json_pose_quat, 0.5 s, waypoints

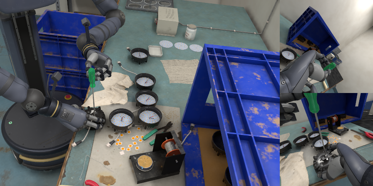R 579 -26 30, -16 69 -70, 98 22 0, 77, tips 17 3 124, 24 94 126, 6 97 125, -10 43 56, -22 42 51. L 588 -17 230, 58 -82 -1, -82 -58 -3, 11, tips 15 -35 123, 23 -62 125, 6 -61 124, -10 -43 55, -22 -42 51. Camera 1139 -360 743, -52 53 -67, 65 75 9
{"right": {"position": [0.579, -0.026, 0.030], "rotation": [0.301, -0.576, -0.721, -0.240], "gripper": 0.077, "thumb": [0.017, 0.003, 0.124], "index": [0.024, 0.094, 0.126], "middle": [0.006, 0.097, 0.125], "ring": [-0.010, 0.043, 0.056], "little": [-0.022, 0.042, 0.051]}, "left": {"position": [0.588, -0.017, 0.230], "rotation": [0.313, 0.624, -0.336, 0.632], "gripper": 0.011, "thumb": [0.015, -0.035, 0.123], "index": [0.023, -0.062, 0.125], "middle": [0.006, -0.061, 0.124], "ring": [-0.010, -0.043, 0.055], "little": [-0.022, -0.042, 0.051]}}

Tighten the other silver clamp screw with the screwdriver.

{"right": {"position": [0.579, -0.026, 0.028], "rotation": [0.302, -0.574, -0.723, -0.238], "gripper": 0.062, "thumb": [0.012, 0.038, 0.119], "index": [0.023, 0.077, 0.126], "middle": [0.007, 0.080, 0.124], "little": [-0.022, 0.042, 0.050]}, "left": {"position": [0.590, -0.017, 0.225], "rotation": [0.348, 0.608, -0.369, 0.611], "gripper": 0.000, "thumb": [0.017, -0.064, 0.109], "index": [0.021, -0.047, 0.119], "middle": [0.005, -0.047, 0.118], "little": [-0.021, -0.041, 0.051]}}
